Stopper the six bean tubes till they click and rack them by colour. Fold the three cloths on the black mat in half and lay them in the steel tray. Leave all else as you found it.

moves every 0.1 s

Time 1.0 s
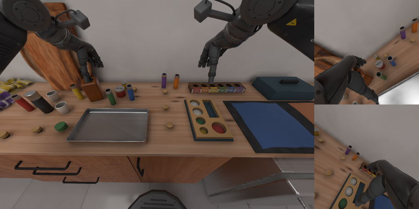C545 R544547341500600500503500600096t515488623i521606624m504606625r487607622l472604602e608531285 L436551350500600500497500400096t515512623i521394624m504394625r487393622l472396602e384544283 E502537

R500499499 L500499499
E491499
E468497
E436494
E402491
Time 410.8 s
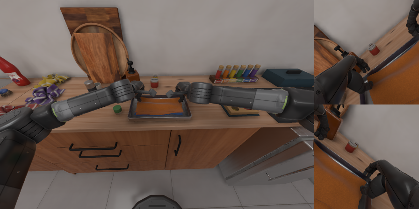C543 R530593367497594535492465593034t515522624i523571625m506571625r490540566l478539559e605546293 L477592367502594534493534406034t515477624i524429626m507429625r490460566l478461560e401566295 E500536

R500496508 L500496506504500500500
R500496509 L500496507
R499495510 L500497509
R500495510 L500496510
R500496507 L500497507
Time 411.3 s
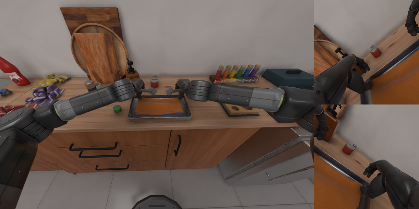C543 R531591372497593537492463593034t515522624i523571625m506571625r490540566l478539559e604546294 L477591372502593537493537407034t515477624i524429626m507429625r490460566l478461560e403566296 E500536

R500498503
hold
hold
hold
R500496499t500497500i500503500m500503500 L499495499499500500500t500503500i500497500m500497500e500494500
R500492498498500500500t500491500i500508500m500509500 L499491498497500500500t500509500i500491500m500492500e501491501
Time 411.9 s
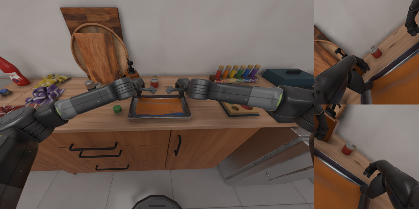C543 R531591373497593537492463593035t515522624i523572625m506572625r490540566l478539559e604546294 L477591372502593537493537407035t515478624i524428626m507428625r490460566l478461560e403566296 E500536

R500487497496500500500t500487500i500513500m500513500 L500486497495500500500t500513500i500487500m500488500e502488503
R500485496494500500500 L500486495493500500500e504488504
R500485495492500500500i500505500 L500485493492500501500
R499485492490500499500 L500486490490500501500
R499488488489500499500 L501488486489500501500
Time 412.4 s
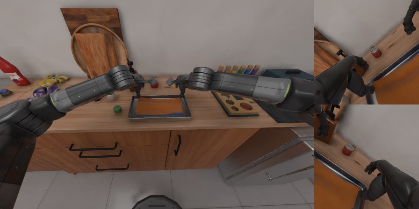C543 R531586371498596527492473596060t515509624i524584625m506585625r490540566l478539559e603541294 L477585370502597526493526404060t515491624i524416626m507416625r490460566l478461560e404560298 E500536

R499489486489500499500 L500490484489500501500
R500491485489500499500 L500492483489500501500
R500493485488500499500 L500494484489500501500
R500495485489500499500 L500496485490500501500
R499496487490500499500 L500496486491500501500
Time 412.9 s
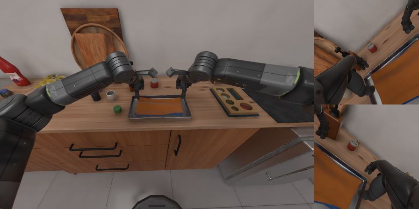C543 R531582363499600508492492599060t515509624i524584625m506585625r490540566l478539559e601536294 L477582362500600508492508401060t515491624i524416626m507416625r490460566l478461560e406556299 E500536

R500498489493500499500 L500497488493500500500
R500498492495500500500 L500498491495500500500
hold
hold
hold
hold
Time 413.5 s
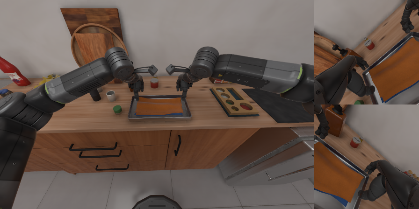C543 R531582360500600500492500600060t515509624i524584625m506585625r490540566l478539559e601536294 L477582358500600500492500400060t515491624i524416626m507416625r490460566l478461560e406555299 E500536

hold
R501499502t500504500i500499500m500499500 L501498501500499500500t500498500i500502500m500501500
R502499507t500510500i500496500m500496500r500500498l500500499 L503498503
R503499513500499500500t500504500i500499500m500499500r499500500l501500500 L505499506500497500500
R503498518500498500500t500498500m500499500r500500501 L506499508500496500500
R504498522500498500500i500501500r500500501l500500501 L507498509500495500500
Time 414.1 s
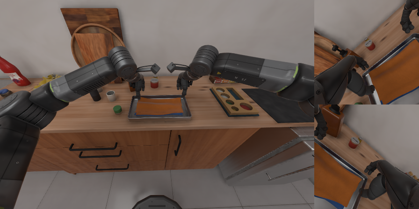C543 R532582365500600500491500600054t515514624i524583626m506583625r490540566l479539559e600536295 L478582361500600500496500400057t515489624i524417626m507417625r490460566l478461560e409555301 E500536

R504498523500498500500 L508498509500495500500
R505498523500498500500 L507498510500495500500
R505498523501497500500 L507498511500495500500
R505498524 L508497510501495500500
R505498524501498500500 L508498510501495500500
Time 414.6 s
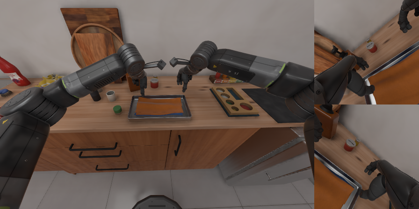C543 R534581377500600500487500599056t515512624i524583626m506582625r490540566l478539560e595538298 L482581366500600500504500400057t515489624i524417626m507417625r490460566l478461560e416554303 E500536

R505498523500498500500 L508498510500495500500
R505498523500498500500 L507499511500495500500
R504498524500498500500 L508498510500495500500e515494504
R505498524501498500500 L508498510501495500500
R505498522501498500500 L507497510501495500500
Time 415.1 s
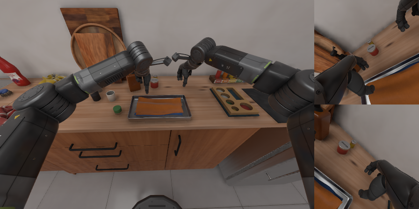C543 R536581389500600499483501599056t515512624i524583625m506582625r490540566l478539560e588540301 L486581371500600500513500401057t515489624i524417626m507417625r490460566l478461560e424551306 E500536

R505497521501498500500 L507498510500496500500
R504498519 L506498508500496500500
R503498516500498500500 L505499507500497500500
R502499512 L504499505501497500500
R501498508 L502498503
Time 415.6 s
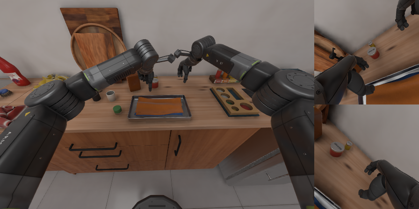C543 R538581398500600499480501598056t515512624i524583625m506582625r490540566l478539560e580542305 L489581376500600500519500402057t515489624i524417626m507417625r490460566l478461560e430550307 E500536

L501498501500499500500
hold
hold
hold
hold
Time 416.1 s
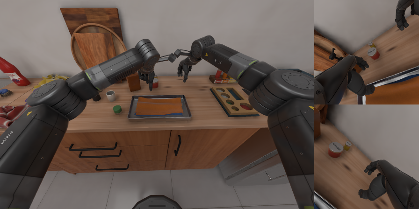C543 R538581399500600500480500598056t515511624i524583625m506582625r490540566l478539560e578542305 L489580376500600500520500402057t515489624i524417626m507417625r490460566l478461560e431550307 E500536

B500496498
B501489495
B502480491
B503472487
B504464483
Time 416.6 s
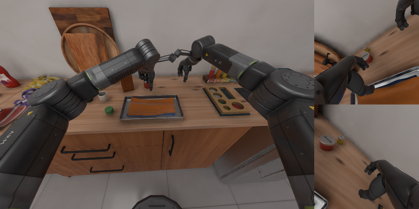C543 R539581399500600500480500598056t515511624i524583625m506582625r490540566l478539560e577542305 L490581377500600500520500402057t515489624i524417626m507417625r490460566l478461560e430550307 E500536

B505458481
B505452478
B505447475
B505442473
B506438472
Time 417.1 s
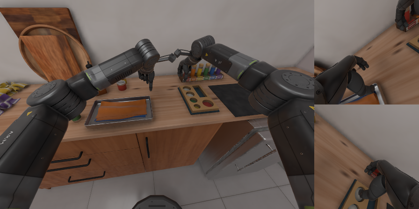C543 R539581399500600500480500598056t515511624i524583625m506582625r490540566l478539560e575542305 L490581376500600500520500402057t515489624i524417626m507417625r490460566l478461560e427550306 E500536

B506434469
B506434469
B506433469
B506433469
B506433468
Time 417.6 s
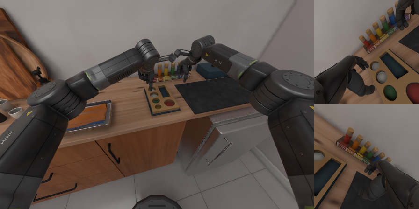C543 R538581399500600500480500598056t515511624i524583625m506582625r490540566l478539560e574542305 L489581376500600500520500402057t515489624i524417626m507417625r490460566l478461560e426550306 E500536

B505435470
B505438472
B505443474
B505448475
B505453478
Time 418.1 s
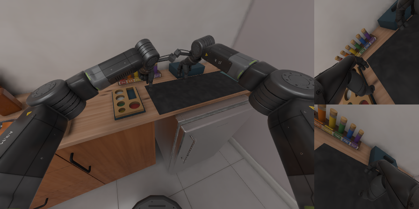C543 R538581399499600500480500598056t515511624i524583625m506582625r490540566l478539560e575542305 L489580376500600500520500402057t515489624i524417626m507417625r490460566l478461560e427550306 E500536

B504459481
B504467484
B503475488
B502482492
B501489496
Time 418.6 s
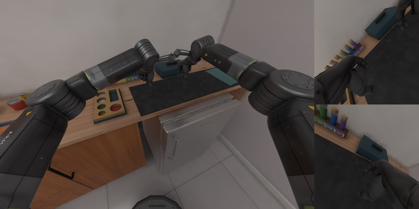C543 R538581399499600500480500598056t515511624i524583626m506582625r490540566l478539560e577542305 L489581376500600500520500402057t515489624i524417626m507417625r490460566l478461560e429550307 E500536

B501495498
B503494500
B507487500
B511478500
R505501501500500500500 B514470499
